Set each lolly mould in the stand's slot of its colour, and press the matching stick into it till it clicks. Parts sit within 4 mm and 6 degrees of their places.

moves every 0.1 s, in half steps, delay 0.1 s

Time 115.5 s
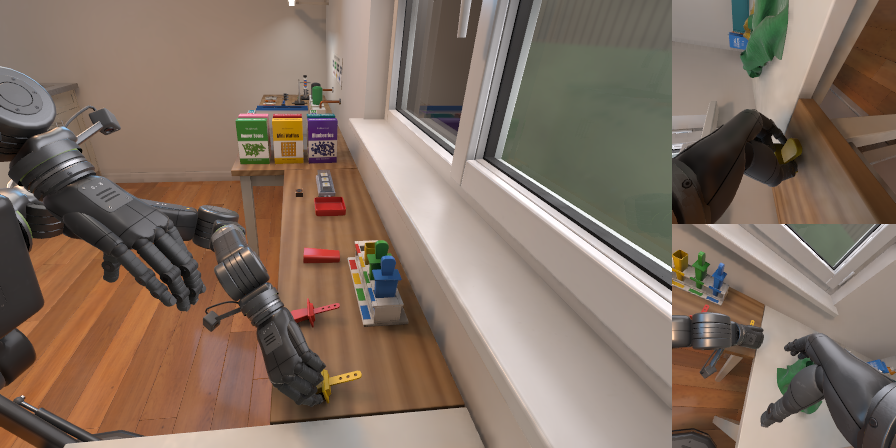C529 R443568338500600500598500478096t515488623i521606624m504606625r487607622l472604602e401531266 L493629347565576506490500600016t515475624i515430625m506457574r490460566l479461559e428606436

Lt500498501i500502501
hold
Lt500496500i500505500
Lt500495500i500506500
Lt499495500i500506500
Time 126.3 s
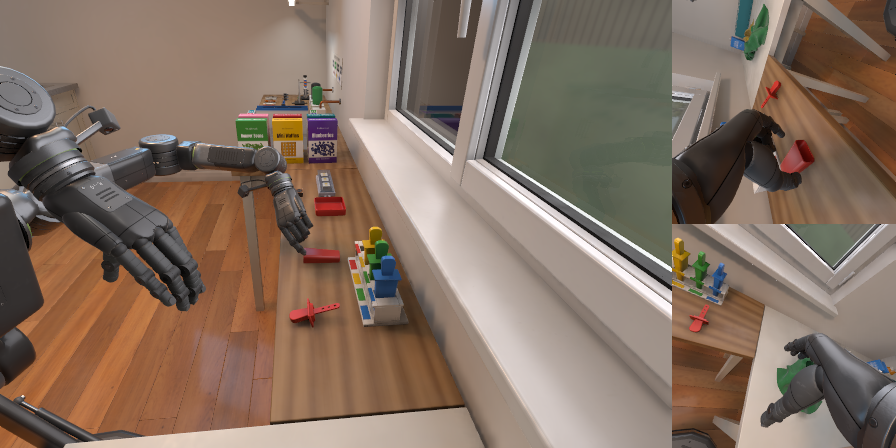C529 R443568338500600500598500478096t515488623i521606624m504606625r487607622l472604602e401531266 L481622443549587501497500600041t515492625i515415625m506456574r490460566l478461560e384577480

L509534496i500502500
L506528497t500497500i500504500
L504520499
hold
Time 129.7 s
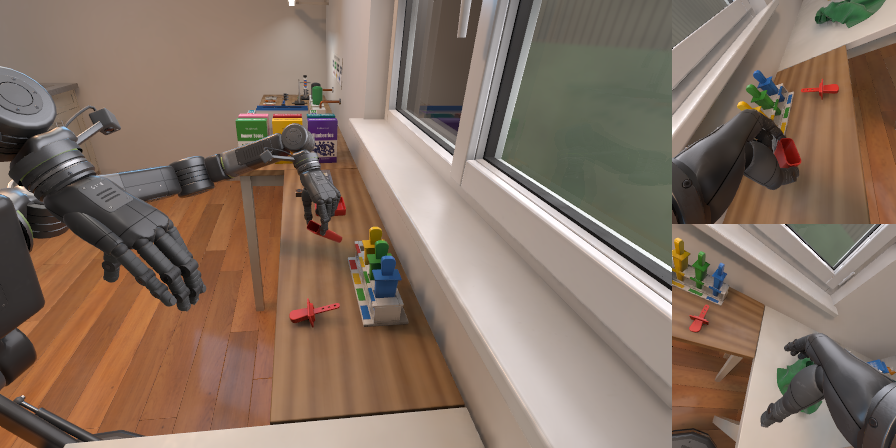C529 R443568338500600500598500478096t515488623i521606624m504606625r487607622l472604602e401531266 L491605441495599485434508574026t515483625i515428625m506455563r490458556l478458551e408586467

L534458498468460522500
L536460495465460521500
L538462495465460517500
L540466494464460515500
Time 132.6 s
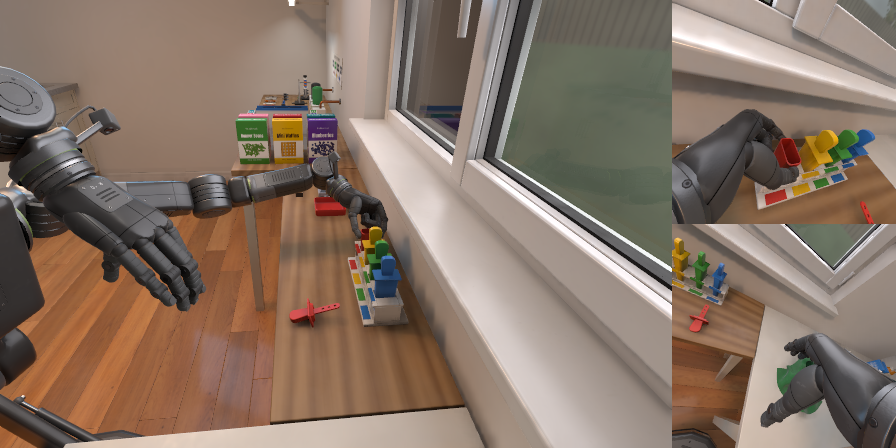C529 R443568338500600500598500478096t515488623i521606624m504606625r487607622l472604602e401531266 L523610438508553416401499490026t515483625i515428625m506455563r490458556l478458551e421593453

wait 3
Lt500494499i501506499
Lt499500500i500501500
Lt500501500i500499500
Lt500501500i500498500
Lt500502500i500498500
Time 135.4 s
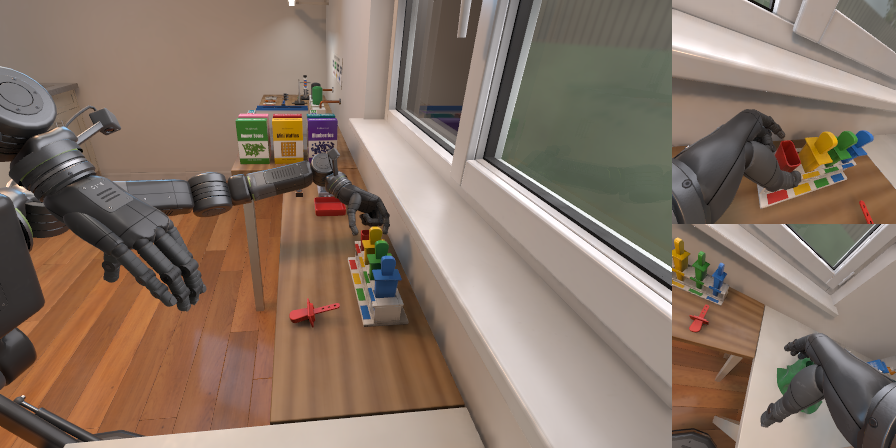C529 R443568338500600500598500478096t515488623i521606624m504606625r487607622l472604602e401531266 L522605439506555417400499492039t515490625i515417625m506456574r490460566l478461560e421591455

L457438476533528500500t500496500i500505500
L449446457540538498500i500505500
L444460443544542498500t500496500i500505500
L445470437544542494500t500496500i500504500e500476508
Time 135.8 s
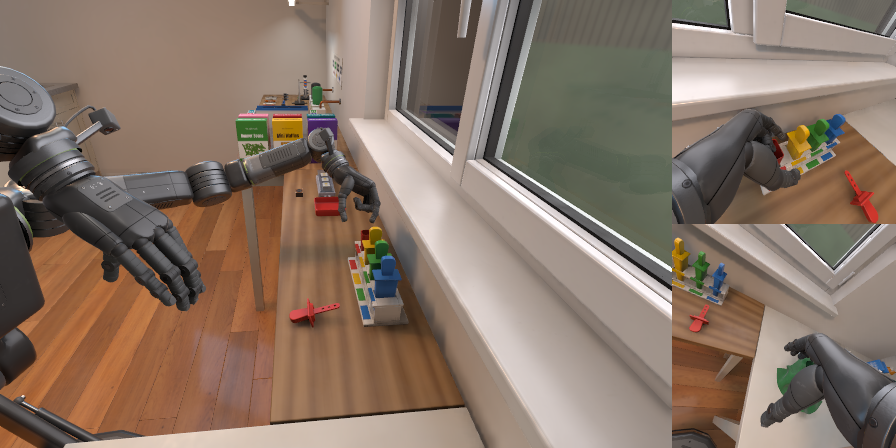C529 R443568338500600500598500478096t515488623i521606624m504606625r487607622l472604602e401531266 L512595433490574433401499514032t515486625i515422625m506456574r490460566l478461560e420585456

L445478435545542489500
L445480433544542487500t500499500
L442484432544542484500t500495499i500506499m500500499r500500499l501500499
L444488429541542482500t500499500i500501500m500500501r500499500l501500500
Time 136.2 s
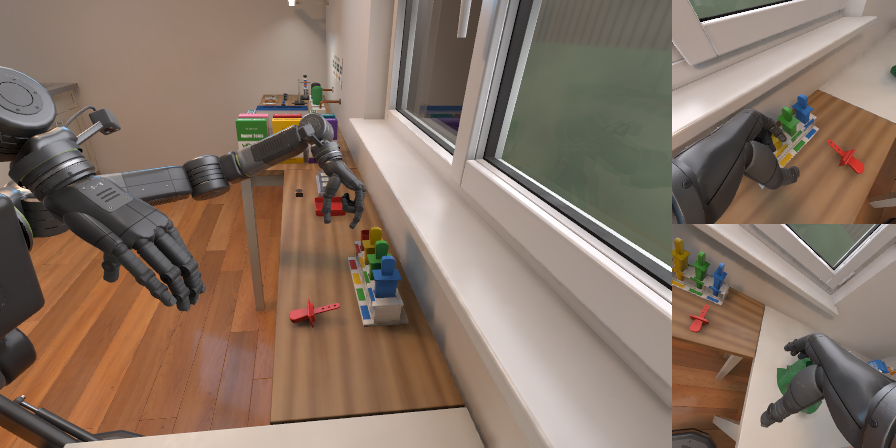C529 R443568338500600500598500478096t515488623i521606624m504606625r487607622l472604602e401531266 L501593422483591463409499541026t515483624i515426625m506457574r490460566l478461559e419582459

L444494429539542478500t500499500i500499500m500500501
L444498429536542477500
L444502429536542473500
L444506429533542471500
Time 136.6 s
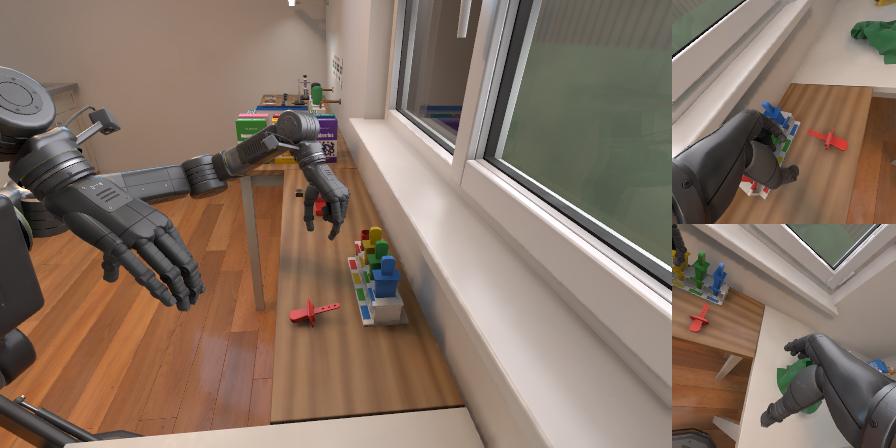C529 R443568338500600500598500478096t515488623i521606624m504606625r487607622l472604602e401531266 L491593410492599492424499565026t515482624i515425625m506457575r490459566l479461559e417583460

L446514429531542468500
L446522431528542466500
L451530434526542465500e484508513
L458540439523542463500
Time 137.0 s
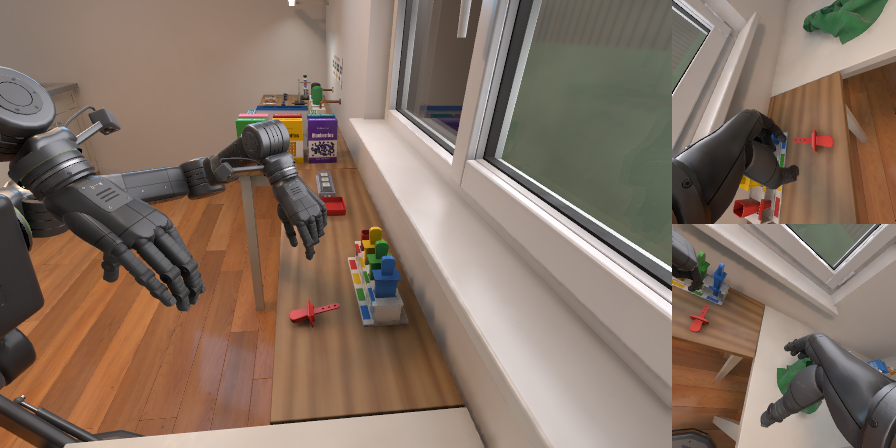C529 R443568338500600500598500478096t515488623i521606624m504606625r487607622l472604602e401531266 L481597397516598511445500584026t515482624i515425625m506457575r490459566l479461559e415585462

L468554447521542461500
L478566457519542460500
L491574473515542459500
L501574485512540457500
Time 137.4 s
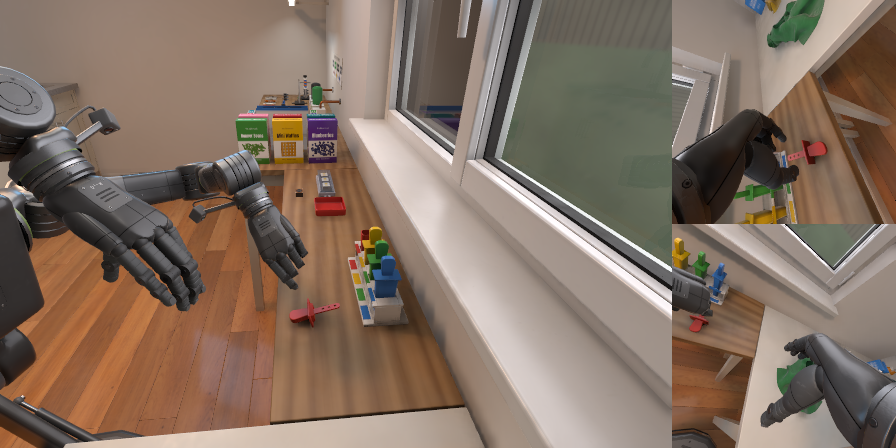C529 R443568338500600500598500478096t515488623i521606624m504606625r487607622l472604602e401531266 L478609389545588514471499596026t515482624i515425625m506457575r490459566l479461559e409589466

L507564495509534462500
L508548499505526471500
L506526499503516483500
L502510500
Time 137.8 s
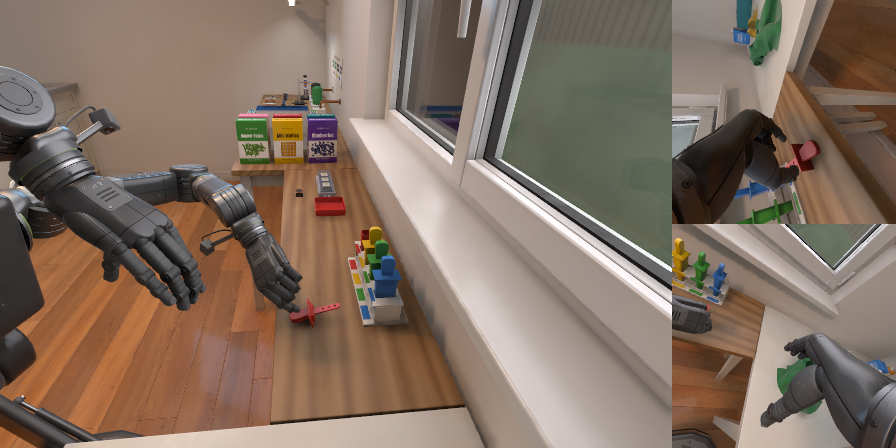C529 R443568338500600500598500478096t515488623i521606624m504606625r487607622l472604602e401531266 L481620388565576508489499599026t515482624i515425625m506457575r490459566l479461559e403591470

hold
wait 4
L500498498
hold
hold
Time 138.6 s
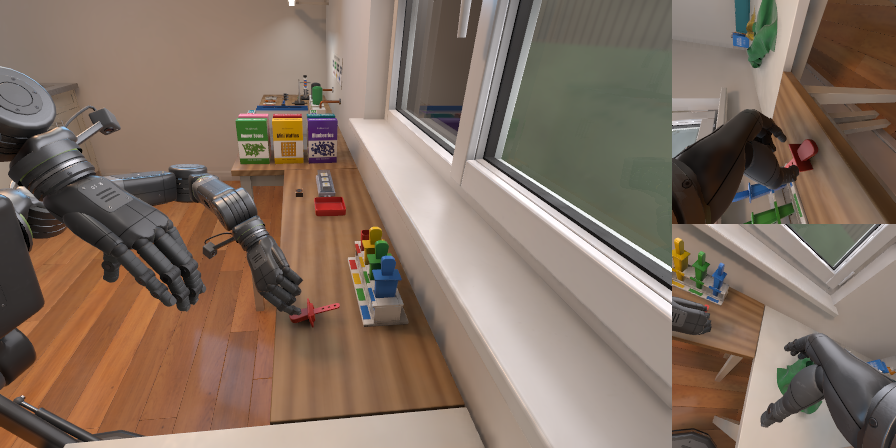C529 R443568338500600500598500478096t515488623i521606624m504606625r487607622l472604602e401531266 L481620388565576507490499599026t515482624i515425625m506457575r490459566l479461559e403591470

hold
L502510500498500500500
L506526501
L510536500498500500500
L510534500t500497500i500502500
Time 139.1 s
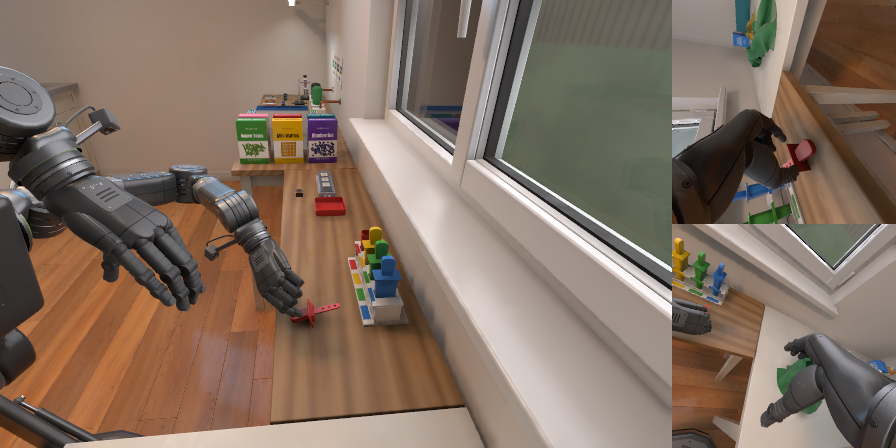C529 R443568338500600500598500478096t515488623i521606624m504606625r487607622l472604602e401531266 L482623389565576507490500599026t515482624i515425625m506457575r490459566l479461559e403592469

L508526499m500500499
L506520499t500492499i500507499m500500498r500500498l500500499
Lt500499500i499500500m500500499r500501500l500500501
L500502500t500494499i500505499r500500499l500500499
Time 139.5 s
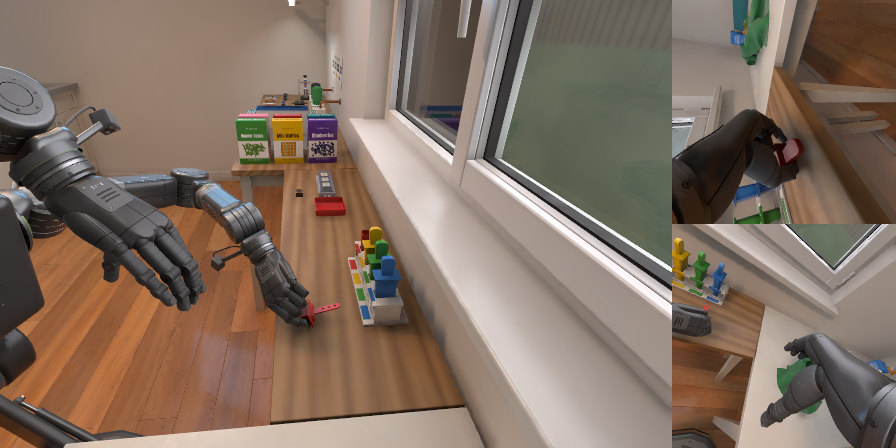C529 R443568338500600500598500478096t515488623i521606624m504606625r487607622l472604602e401531266 L484629389565576506490500599019t515476624i515429625m506457573r490459565l479461559e403594469

Lt500502500i500499500m500500501r500500501l500500501
Lt500497500i500503500r500500499l500500499
Lt500500501i500499501r500500501l500500501
Lt500497501i500503501
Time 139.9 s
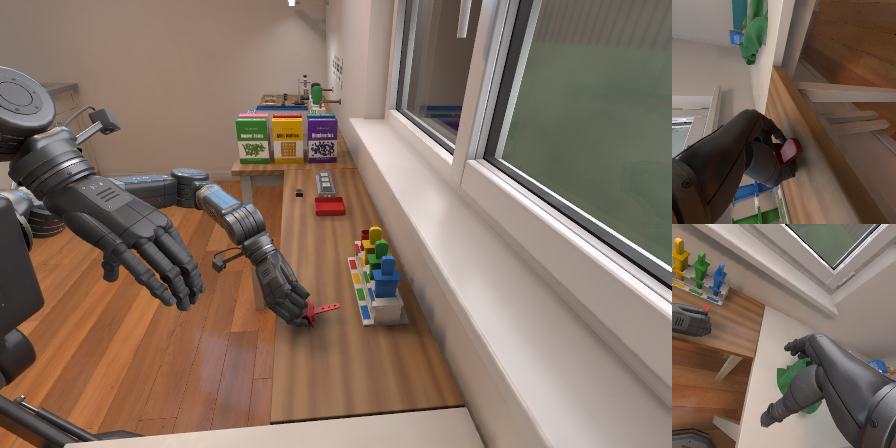C529 R443568338500600500598500478096t515488623i521606624m504606625r487607622l472604602e401531266 L484629389565576506490500599016t515475624i515430625m506457574r490460566l478461559e403594469

Lt500496500i500503500
Lt500494500i500505500
Lt500494500i500505500
Li500505500
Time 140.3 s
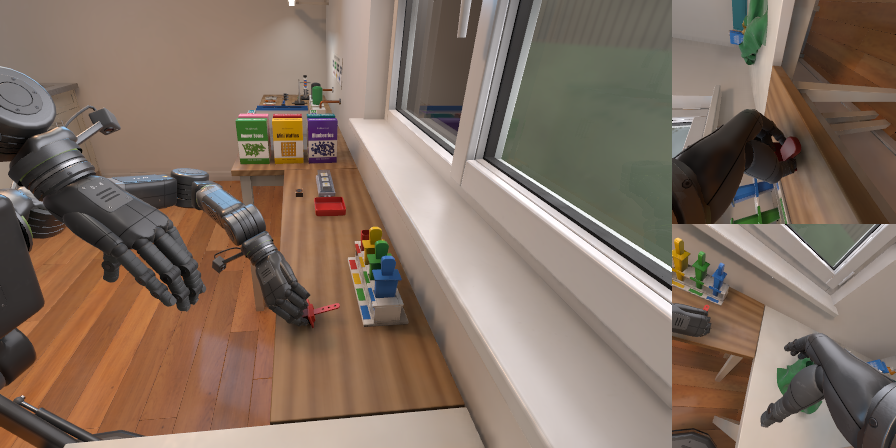C529 R443568338500600500598500478096t515488623i521606624m504606625r487607622l472604602e401531266 L484629389565576506490500599010t515470625i515433626m506457574r490460566l478461560e403594469

Lt500496498i500505498r500500499l501500499
Lt501489496i502511496m500500497r500500497l501500497
Lt501483494i502516495
Lm500500497r500500497l501500497
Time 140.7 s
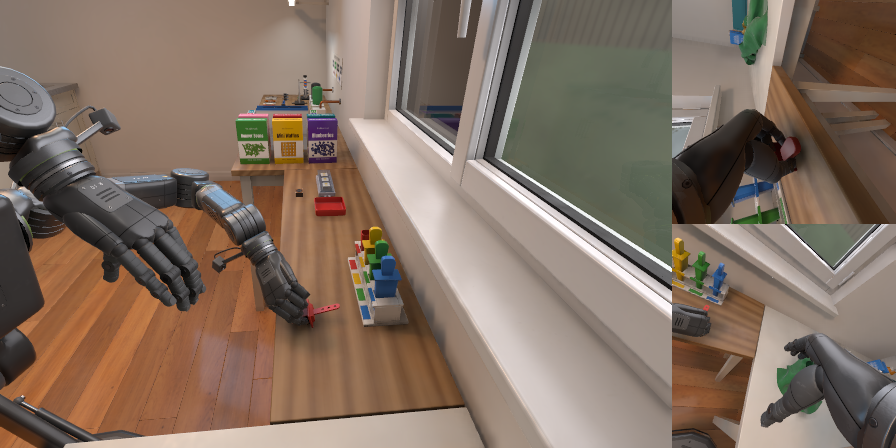C529 R443568338500600500598500478096t515488623i521606624m504606625r487607622l472604602e401531266 L484629389565576506490500599009t515469624i516435625m506457572r490460564l479461558e403594469

Lm500500497r500500497l501500497
Lm500500497r500500497
Lm500500497r500500497l500500498
Lm500500497r500500497l500500498
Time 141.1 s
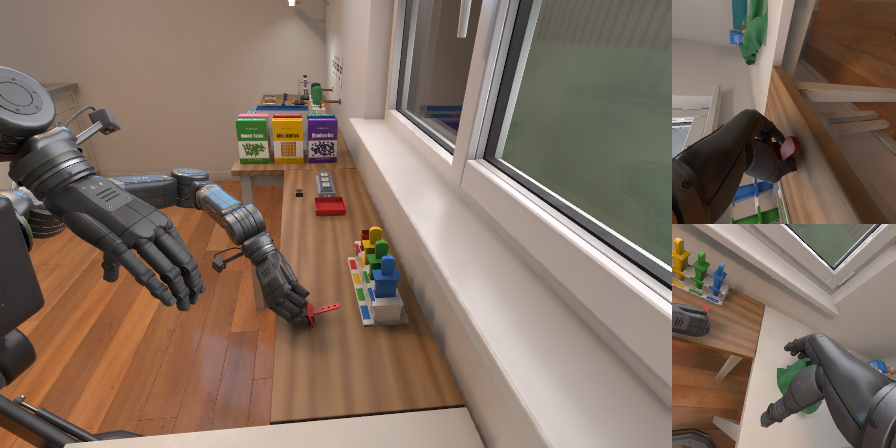C529 R443568338500600500598500478096t515488623i521606624m504606625r487607622l472604602e401531266 L484629389565576506490500599008t515469624i515435625m506456568r490460560l479461555e403594469

L498494498500500502500
L500482500498494509500m500500497r500499498l500499498
L505466503493484518500
L512450510489474529500
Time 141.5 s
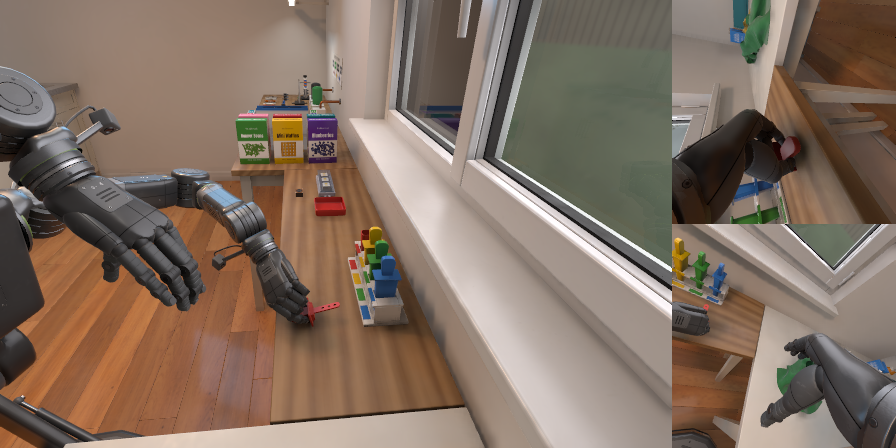C529 R443568338500600500598500478096t515488623i521606624m504606625r487607622l472604602e401531266 L484627389560580508485501599008t515469624i515435625m506456565r490459558l479460552e404594468

L516442519485466538500m500499498r499499499l500499499
L520440529481464540500
L521442535479464539500
L524444538477466537500i503516495r500499499l500499499
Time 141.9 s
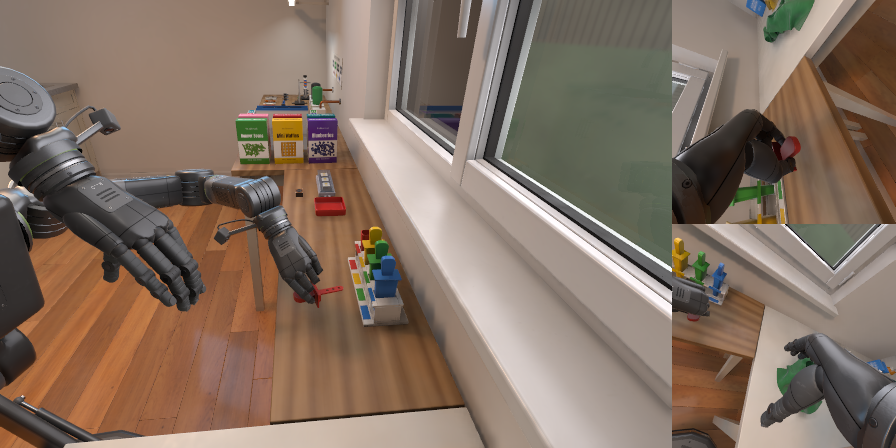C529 R443568338500600500598500478096t515488623i521606624m504606625r487607622l472604602e401531266 L488616394535593509462506592009t515469624i515435625m506455563r490459557l478459551e410591465

L526446542474464535500e519480490
L527450544472464536500
L525452546471466532500
L525454546469468528500
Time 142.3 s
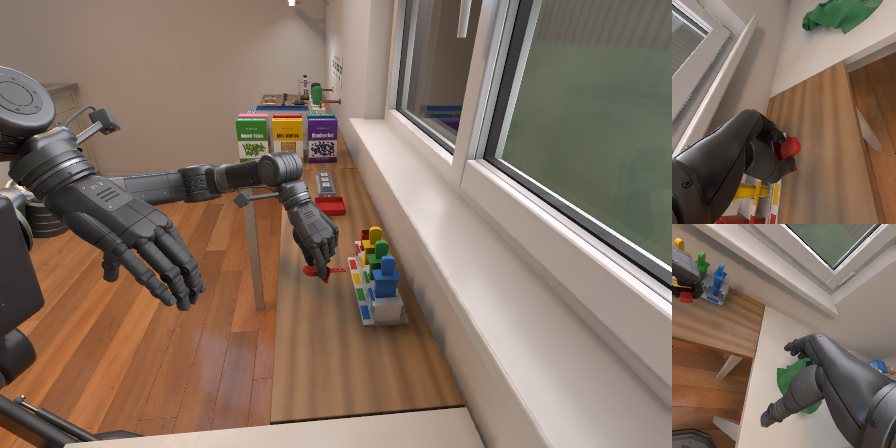C529 R443568338500600500598500478096t515488623i521606624m504606625r487607622l472604602e401531266 L492607403511599496440510579009t515469624i516435625m506455563r490458556l478458551e413588463

L525454548466468527500
L526456550464466525500
L524458550464468523500
L524458552463468519500
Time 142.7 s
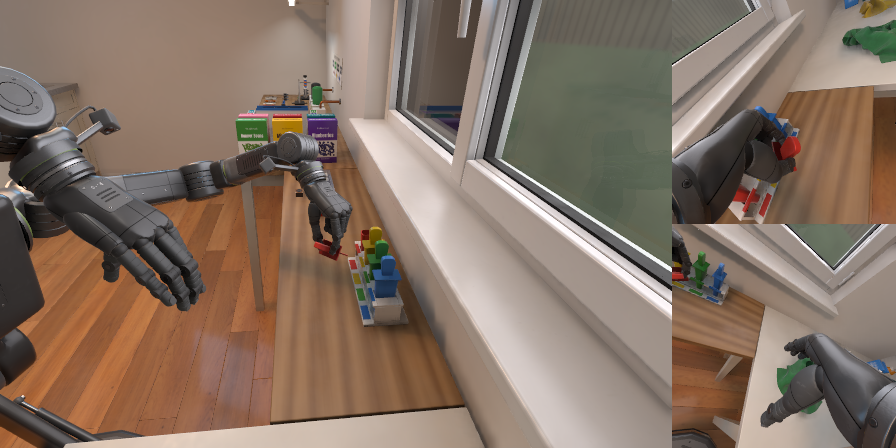C529 R443568338500600500598500478096t515488623i521606624m504606625r487607622l472604602e401531266 L497599412496596473422514561009t515469624i516435625m506455563r490458556l478458551e414587463

L524458552461468518500
L524462552460468516500
L524464552458470512500
L524466552457470508500
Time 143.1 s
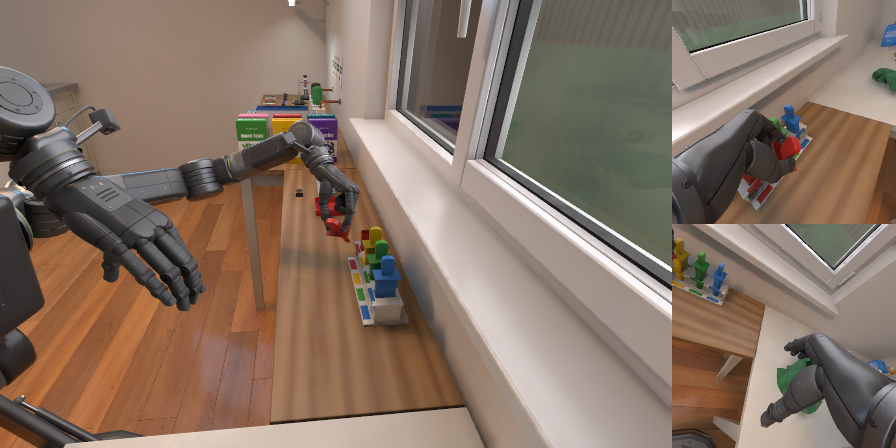C529 R443568338500600500598500478096t515488623i521606624m504606625r487607622l472604602e401531266 L502591421494584447409518538009t515469624i516435625m506455563r490458556l478458551e413586463

L526468552456470506500
L526472552458470504500
L528474552458472502500e489506506
L532484551457472498500
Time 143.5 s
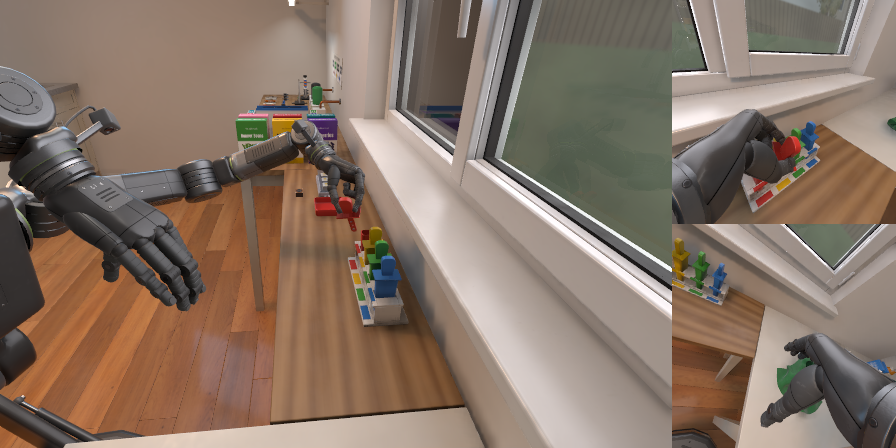C529 R443568338500600500598500478096t515488623i521606624m504606625r487607622l472604602e401531266 L509585431504565424403522514009t515469624i516435625m506455563r490458556l478458551e411588465

L535494546458472496500
L532508531464476495500
L524516518473482495500
L511512506485490495500t503485495r500499499
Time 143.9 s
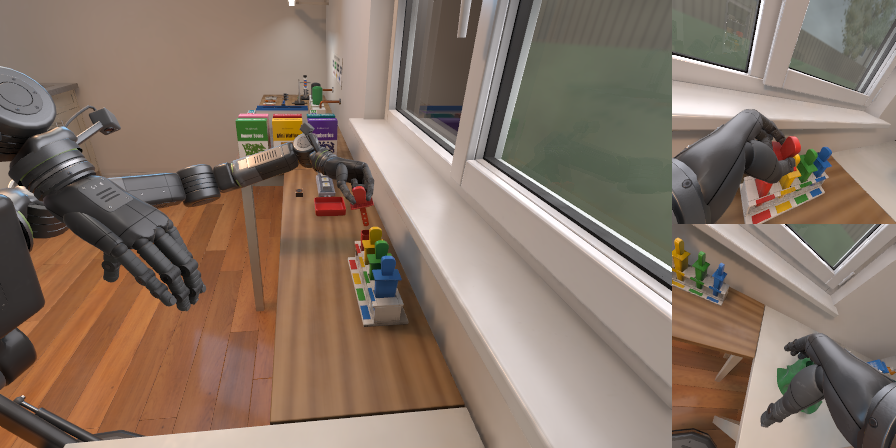C529 R443568338500600500598500478096t515488623i521606624m504606625r487607622l472604602e401531266 L516586437518544412403525492009t515469624i516435625m506455563r490458556l478458551e410592464

hold
hold
L497496496
hold
L499504496
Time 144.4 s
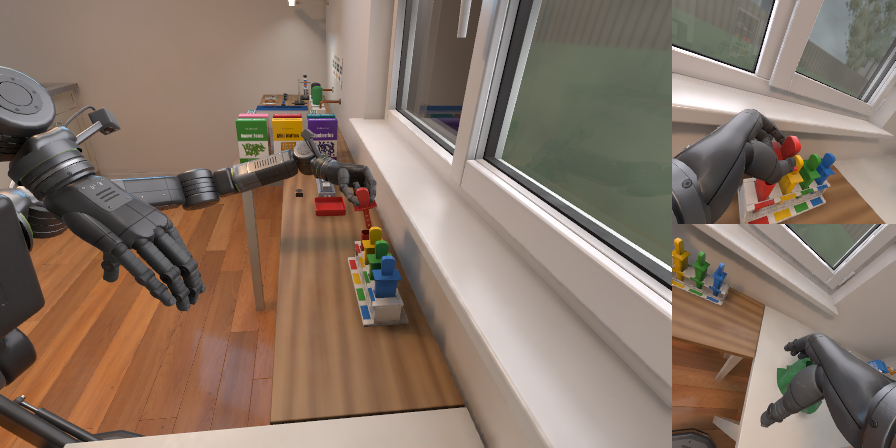C529 R443568338500600500598500478096t515488623i521606624m504606625r487607622l472604602e401531266 L517586438521542412404526490009t516469624i516435625m506455563r490457556l478458550e410594464

L501516496502496500500
L505534495503496504500
L514546497502498512500
L520550500499500525500
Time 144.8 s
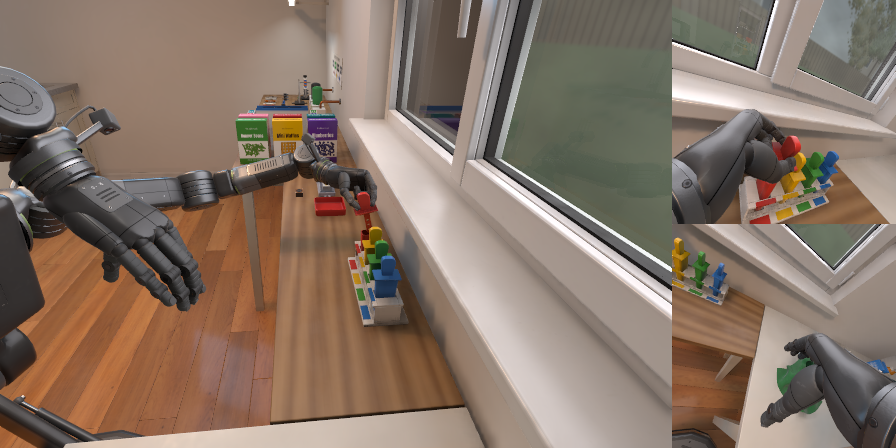C529 R443568338500600500598500478096t515488623i521606624m504606625r487607622l472604602e401531266 L518591437522543412404525488009t516469624i516435625m506455563r490457556l478458550e410595463

L525548501495500540500
L518540501495498540500
L508530499499498525500
L500530498t500485495
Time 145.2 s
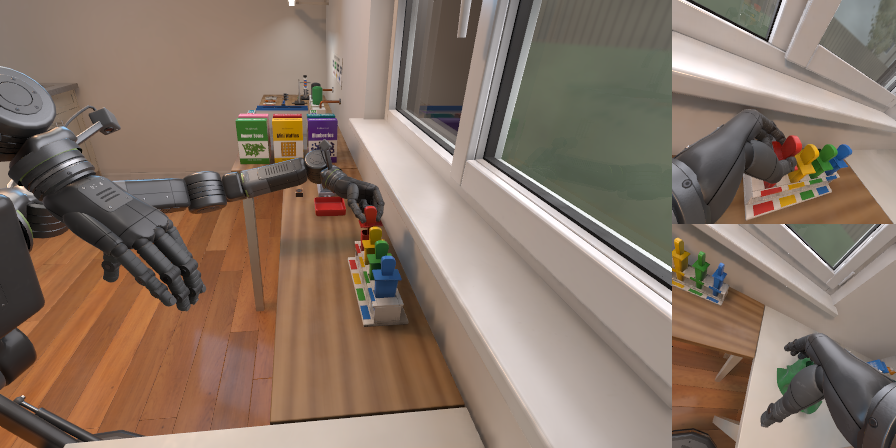C529 R443568337500600500598500478096t515488623i521606624m504606625r487607622l472604602e401531266 L522599437512544411401502488009t517469624i516435625m506455563r490457556l478458550e418592457

L498528498
L498528498
L498526498
L496522499
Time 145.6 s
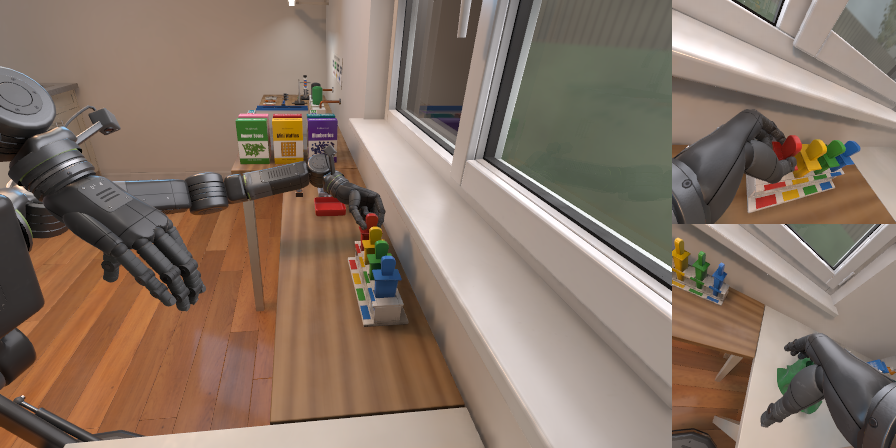C529 R443568338500600500598500478096t515488623i521606624m504606625r487607622l472604602e401531266 L522604437512545411401501487009t518469624i516435625m506455563r490457556l478458550e418594457

Lt498485495
hold
hold
L499506496t498489497i501512497
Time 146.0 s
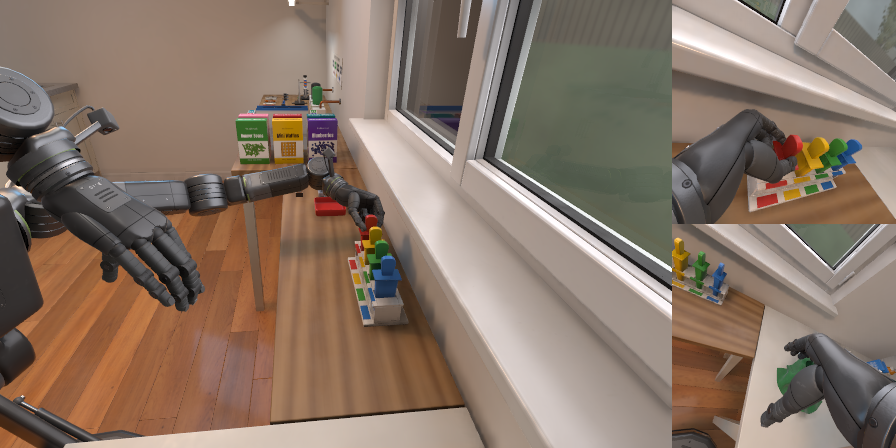C529 R443568338500600500598500478096t515488623i521606624m504606625r487607622l472604602e401532266 L522605438512544411401501487009t518469624i517435625m506455563r490457556l478458550e418594457

L497496496t499496499i500504499
L497492496t500501500i500499500
L498490498t500501500i500498500
L498490498t500501500i500498500
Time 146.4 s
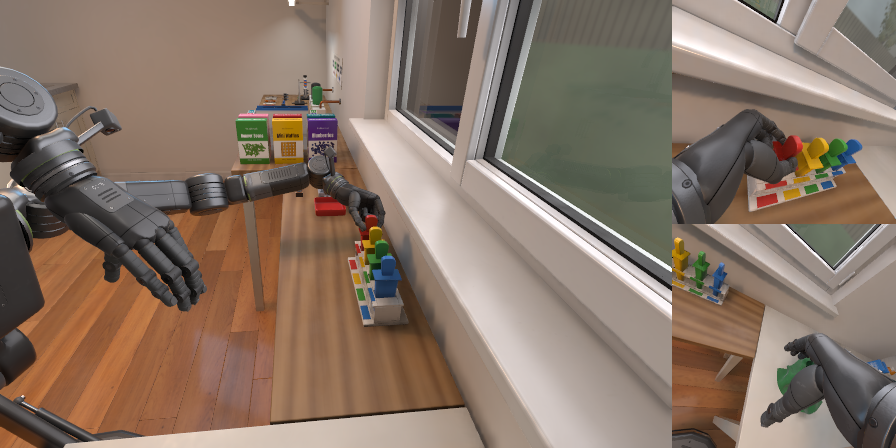C529 R444568338500600500598500478096t515488623i521606624m504606625r487607622l472604602e401532266 L522604438511545411401500488012t518471624i517434625m506455563r490457556l478458550e418594457

L496490499t500502500i500498500
Lt500507500i500495500m500500502r500501501l500501501
Lt498509500i499492500m500501506r500501502l501503503
Li499494500r500501505l500501504
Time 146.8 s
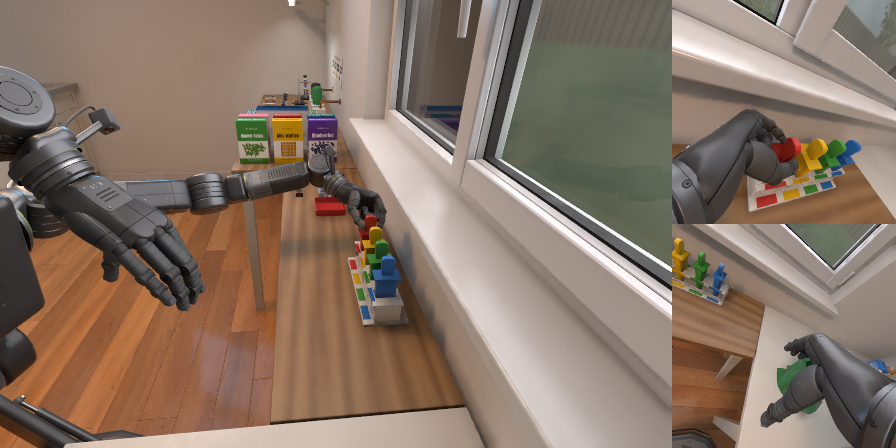C529 R443568338500600500598500478096t515488623i521606624m504606625r487607622l472604602e401531266 L522603438511545412401500487020t518477624i516428625m506456565r490458557l478460552e418593457

Lt498504500m500500506r500501504l500501503
Lm500500506r500501506l501500506
Lt499501500r500501505l501501504
Lt499501500r500501504l501500504
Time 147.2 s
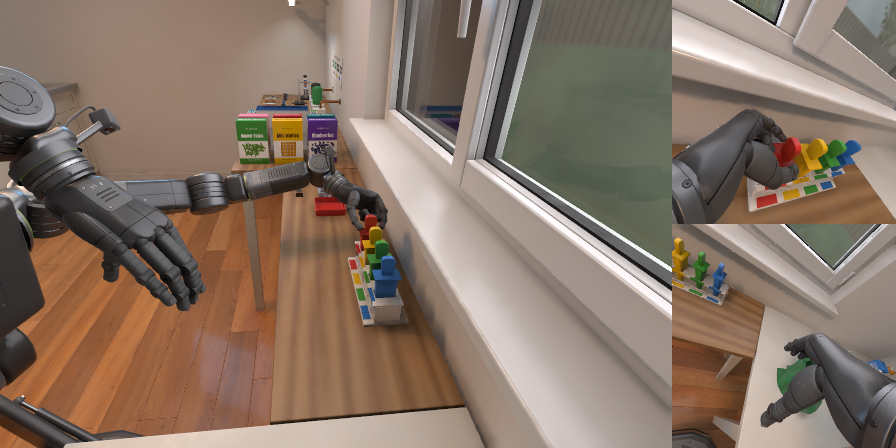C529 R443568338500600500598500478096t515488623i521606624m504606625r487607622l472604602e401531266 L522603438511545412401500487025t516481624i516425625m506457573r490459564l479461558e418593457

L495496497r500500502
Li499500500l500500501
Lr500500501
hold
Lm500500501
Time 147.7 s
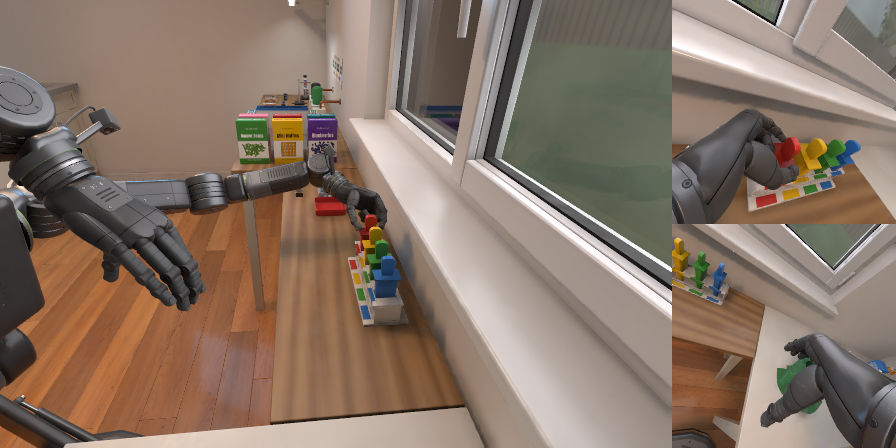C529 R443568338500600500598500478096t515488623i521606624m504606625r487607622l472604602e401531266 L522603438511545412401500487026t515481624i515425625m506457574r490460566l479461560e417593457

hold
L495484505
L491462518
L475432531504500501500
L452412538513502502500e470454536
L423406533523500504500t500506500i501494500
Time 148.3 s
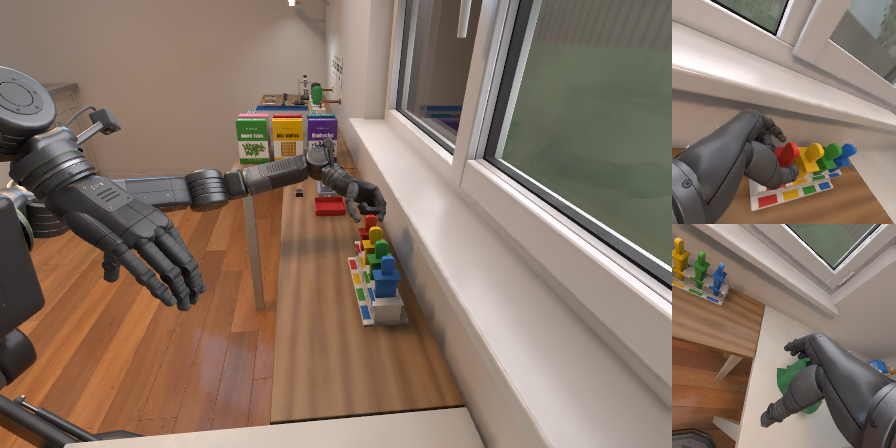C529 R443568338500600500598500478096t515488623i521606624m504606625r487607622l472604602e401531266 L519595442511547412401500488026t515481624i515425625m506457574r490460566l479461560e415588461

L398416519533500504500t500512500i501489500
L382432502540500507500t500516500i500484500
L376448491542502506500t500514500i500487500
L386460487538502507500
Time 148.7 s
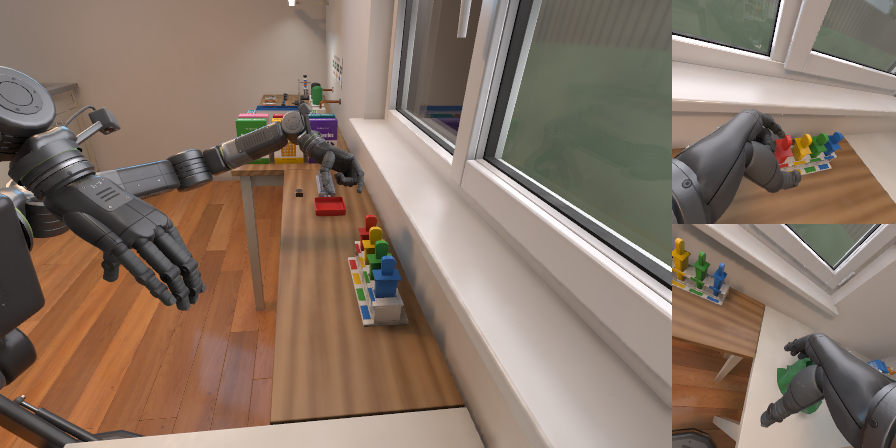C529 R443568338500600500598500478096t515488623i521606624m504606625r487607622l472604602e401531266 L500581446510566425401500487047t515495624i515411625m506456575r490460566l479461560e397579475

L404468488532502506500i500497500
L435476492521500504500
L468486494
hold
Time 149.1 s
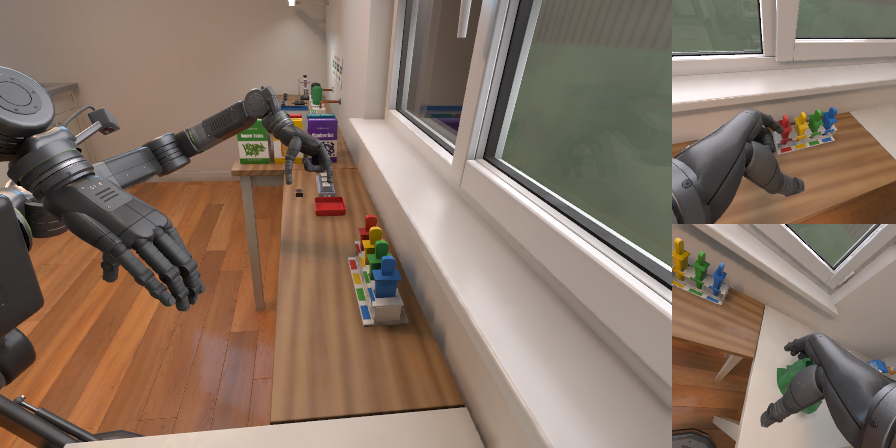C529 R443568338500600500598500478096t515488623i521606624m504606625r487607622l472604602e401532266 L483576445508579439401500487055t515501624i515406625m506456575r490460566l479461560e386574479

L498498498
hold
hold
hold
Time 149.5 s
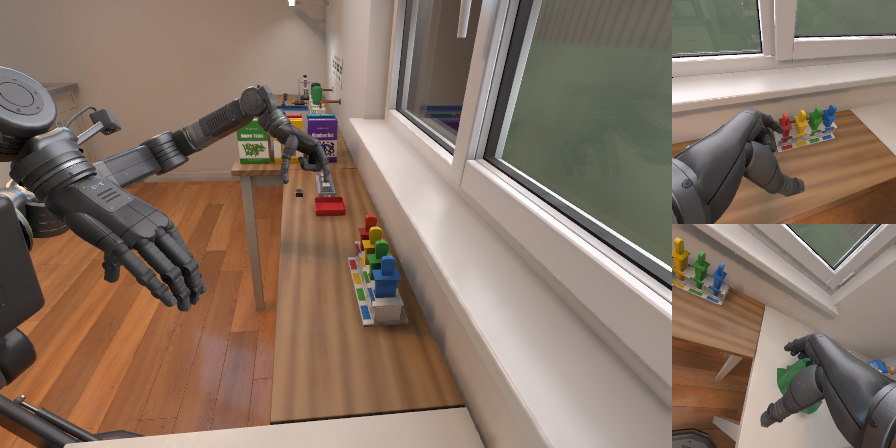C529 R443568338500600500598500478096t515488623i521606624m504606625r487607622l472604602e401532266 L483576445507579439401499488055t515501624i515405625m506456575r490460566l479461560e386574479

hold
hold
hold
hold
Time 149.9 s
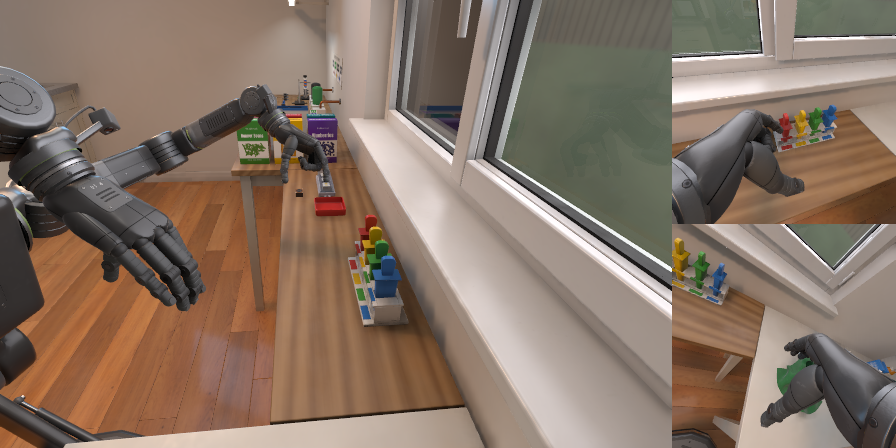C529 R443568338500600500598500478096t515488623i521606624m504606625r487607622l472604602e401531266 L483576445507579439401499488055t515501624i515405625m506456575r490460566l479461560e386574479

hold
hold
hold
hold
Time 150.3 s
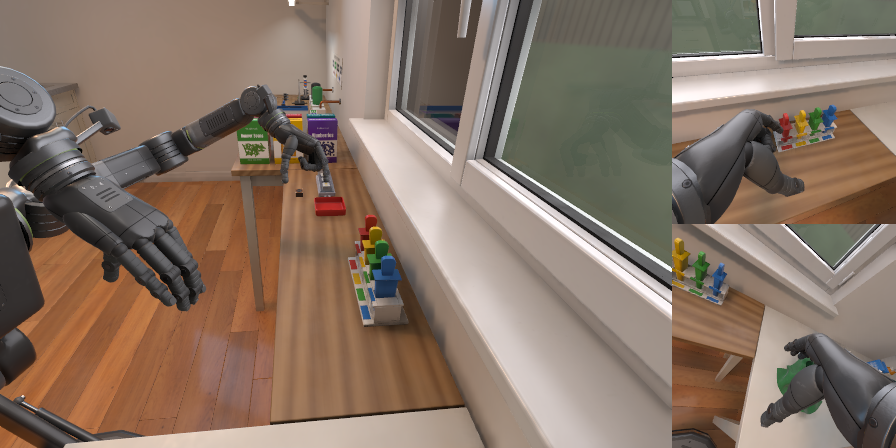C529 R443568338500600500598500478096t515488623i521606624m504606625r487607622l472604602e401531266 L483576445507579439401499488055t515501624i515405625m506456575r490460566l479461560e386574479

done
